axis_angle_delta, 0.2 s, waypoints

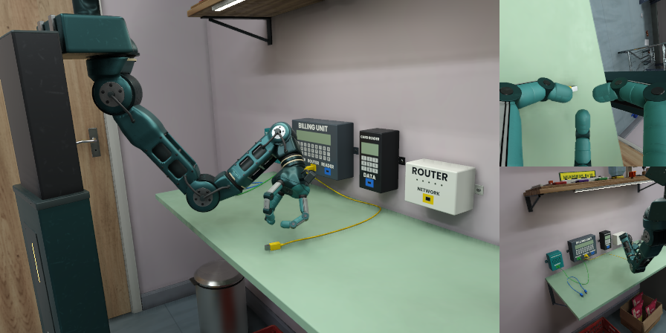R 286 -340 66, -67 -8 -74, -47 81 34, 28, tips 0 -22 137, 19 11 137, -19 11 136. Base. Camera -344 -996 420, 64 74 -22, 75 -66 -6

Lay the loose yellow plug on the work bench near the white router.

position: -0.4 0.0 -0.8; rotation: -0.03 -0.19 -0.98 2.5; gripper: 2.7; thumb: 0.0 0.0 0.0; index: 0.0 0.0 0.0; middle: 0.0 0.0 0.0
base: 0.0 0.0 0.0
